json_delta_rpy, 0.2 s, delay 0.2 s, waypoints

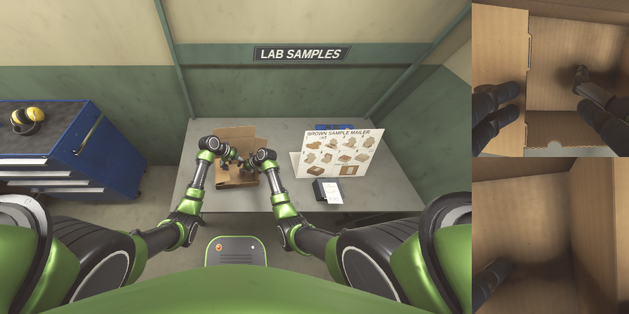R 531 -93 23, 14 -7 -99, 7 -99 8, 69, tips 0 -44 145, 12 43 146, -12 42 147. L 517 17 127, 1 -12 -99, 10 -99 12, 50, tips 0 33 145, 12 -35 147, -12 -35 147. Base. Head 0 58. Camera 100 -1 887, 53 0 -85, 0 -100 0

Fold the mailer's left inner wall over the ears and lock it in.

{"right": {"position": {"x": -1.0, "y": 0.3, "z": -7.1}, "rotation": {"roll": -0.3, "pitch": -0.3, "yaw": -0.3}, "grip": 0.57, "thumb": {"thumb_x": 0.0, "thumb_y": -3.7, "thumb_z": 0.1}, "index": {"index_x": 0.0, "index_y": 0.1, "index_z": -0.3}, "middle": {"middle_x": 0.0, "middle_y": -1.5, "middle_z": 0.4}}, "left": {"position": {"x": 0.1, "y": 7.6, "z": 52.4}, "rotation": {"roll": -1.1, "pitch": 0.0, "yaw": 0.0}, "thumb": {"thumb_x": 0.0, "thumb_y": 0.3, "thumb_z": 0.0}, "index": {"index_x": 0.0, "index_y": 1.1, "index_z": -0.3}, "middle": {"middle_x": 0.0, "middle_y": 1.0, "middle_z": 0.0}}, "base": {"forward": 0.0, "left": -0.2, "turn_left": 0.0}}
